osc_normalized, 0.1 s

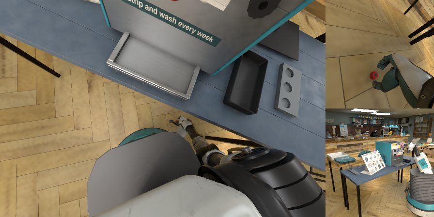R 250 -341 41, -5 7 -100, 61 -79 -8, 44, tips 15 18 124, 24 76 125, 6 76 125, -10 40 66, -22 39 59. Base. Head -20 52. Camera 281 -28 1010, 13 -21 -97, -30 -94 16

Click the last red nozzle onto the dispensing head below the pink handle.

[0.003, -0.004, -0.017, 0.000, 0.000, 0.000, 0.10, 0.000, 0.000, 0.000, 0.000, 0.000, 0.000, 0.000, 0.000, 0.000, 0.000, 0.000, 0.000, 0.000, 0.000, 0.000, 0.000, 0.000, 0.000, 0.000, 0.000]
